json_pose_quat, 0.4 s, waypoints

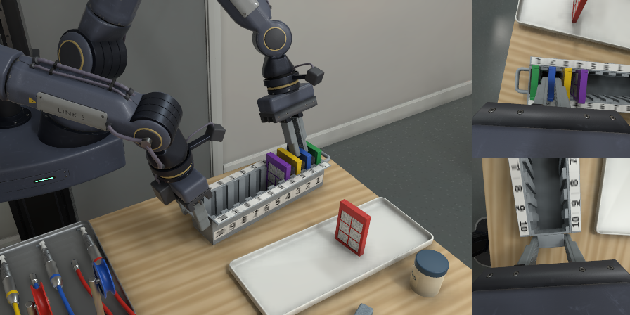R 420 319 881, -9 24 -97, 94 33 0, 43. L 332 559 915, 38 15 -91, 34 -94 -1, 11. Camera 1086 173 1486, -77 26 -58, 32 95 0
{"right": {"position": [0.420, 0.319, 0.881], "rotation": [0.106, -0.573, -0.809, -0.075], "gripper": 0.043}, "left": {"position": [0.332, 0.559, 0.915], "rotation": [0.040, -0.964, -0.165, -0.206], "gripper": 0.011}}

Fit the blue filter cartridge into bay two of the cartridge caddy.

{"right": {"rotation": [0.107, -0.572, -0.810, -0.074], "gripper": 0.034}, "left": {"position": [0.332, 0.559, 0.913], "rotation": [0.039, -0.964, -0.165, -0.206], "gripper": 0.026}}
